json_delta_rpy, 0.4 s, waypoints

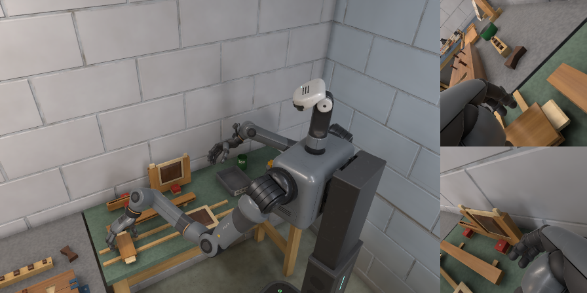R 554 -27 185, -29 81 -51, 93 11 -35, 62, tips 17 7 124, 27 86 124, 6 86 125, -16 86 121. L 562 507 53, -10 2 -99, -32 -95 1, 83, tips 17 2 124, 28 -97 125, 6 -97 125, -17 -98 121. Base. Camera -375 874 1180, 58 -58 -58, -71 -71 0

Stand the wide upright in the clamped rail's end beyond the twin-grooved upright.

{"right": {"grip": 0.65, "thumb": {"thumb_x": 0.2, "thumb_y": -0.3, "thumb_z": -0.2}, "index": {"index_x": -0.3, "index_y": 0.2, "index_z": 0.0}, "middle": {"middle_x": 0.0, "middle_y": 0.8, "middle_z": -0.2}, "ring": {"ring_x": 0.0, "ring_y": -0.1, "ring_z": 0.1}}, "left": {"position": {"x": -1.3, "y": 0.6, "z": -22.6}, "grip": 0.72, "thumb": {"thumb_x": 0.1, "thumb_y": -7.6, "thumb_z": 0.1}, "index": {"index_x": -0.1, "index_y": 5.8, "index_z": -0.2}, "middle": {"middle_x": 0.0, "middle_y": 8.4, "middle_z": 0.0}, "ring": {"ring_x": 0.2, "ring_y": 6.7, "ring_z": 0.0}}}
